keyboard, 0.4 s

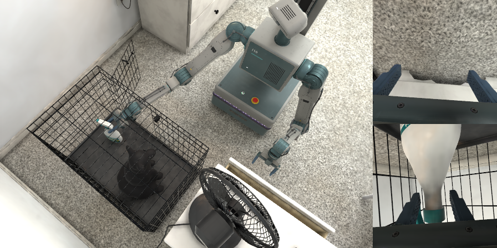R -438 1540 612, -80 39 -46, 50 0 -87, 48. L 491 1541 370, -26 90 -35, 80 0 -59, 110. Camera 1742, 3 92 39, 100 -3 0

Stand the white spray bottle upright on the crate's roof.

R> a1 x40
